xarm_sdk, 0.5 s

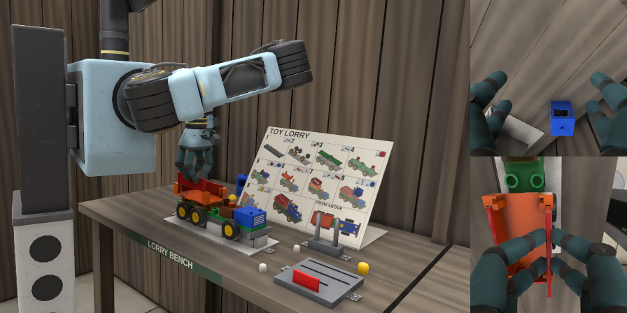R 265 27 146, -1 0 -100, -96 -28 1, 0, tips 19 -7 129, 19 7 130, -19 7 130, -19 -7 130. L 433 332 160, 0 0 -100, 58 81 0, 87, tips 18 52 131, 19 -52 131, -19 -51 131, -19 52 132. Base. Camera -141 -899 389, 49 85 -18, 87 -49 4
right.set_servo_cartesian([264.5, 27.4, 146.1, 179.4, 0.2, -73.6])
right.set_gripper_position(0)
right.move_thumb(18.6, -7.3, 129.4)
right.move_index(18.6, 7.1, 130.4)
right.move_middle(-18.6, 7.2, 130.5)
right.move_ring(-18.6, -7.1, 130.3)
left.set_servo_cartesian([432.6, 331.7, 160.1, -179.9, 0.1, 144.4])
left.set_gripper_position(665)
left.move_thumb(18.4, 51.8, 131.3)
left.move_index(18.6, -51.8, 131.4)
left.move_middle(-18.6, -51.2, 131.4)
left.move_ring(-18.6, 51.6, 131.7)
base.move(0.0, 0.0, 0.0)

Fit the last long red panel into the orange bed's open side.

right.set_servo_cartesian([264.3, 27.5, 130.9, 179.4, 0.2, -73.6])
right.move_thumb(18.6, 13.9, 116.4)
right.move_index(18.6, -28.5, 103.0)
right.move_middle(-18.6, -28.5, 103.0)
right.move_ring(-18.6, 28.4, 103.0)
left.set_servo_cartesian([432.5, 331.9, 160.1, -179.9, 0.1, 144.4])
left.set_gripper_position(664)
left.move_thumb(18.4, 51.6, 131.4)
left.move_index(18.6, -52.1, 131.3)
left.move_middle(-18.6, -51.5, 131.4)
left.move_ring(-18.6, 52.0, 131.6)
base.move(-0.1, -0.2, 0.0)
